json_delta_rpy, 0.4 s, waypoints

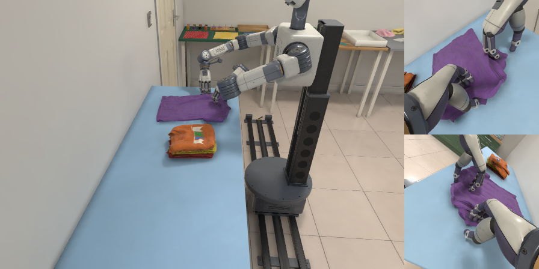R 496 -176 20, -11 3 -99, -4 100 4, 28, tips 15 25 124, 21 68 125, 4 69 125, -12 69 121, -27 71 109. L 415 -52 24, 2 -12 -99, -99 -16 0, 44, tips 15 -17 124, 21 -76 125, 4 -76 125, -12 -77 122, -28 -79 109. Base. Camera 428 1546 816, 5 -83 -55, -100 -7 1

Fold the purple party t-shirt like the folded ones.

{"right": {"position": {"x": 0.5, "y": 0.0, "z": -4.9}, "rotation": {"roll": 0.0, "pitch": -0.1, "yaw": 0.0}, "thumb": {"thumb_x": 0.2, "thumb_y": -0.2, "thumb_z": 0.0}, "index": {"index_x": 0.0, "index_y": -0.1, "index_z": 0.0}, "middle": {"middle_x": 0.0, "middle_y": -0.1, "middle_z": 0.0}, "ring": {"ring_x": 0.0, "ring_y": -0.1, "ring_z": 0.0}, "little": {"little_x": 0.1, "little_y": 0.3, "little_z": 0.0}}, "left": {"position": {"x": 0.0, "y": 0.2, "z": -8.2}, "thumb": {"thumb_x": 0.1, "thumb_y": 0.2, "thumb_z": 0.0}, "index": {"index_x": -0.1, "index_y": 0.3, "index_z": 0.0}, "middle": {"middle_x": 0.1, "middle_y": 0.6, "middle_z": -0.1}, "ring": {"ring_x": 0.1, "ring_y": -0.3, "ring_z": 0.0}, "little": {"little_x": 0.0, "little_y": -0.2, "little_z": 0.0}}}
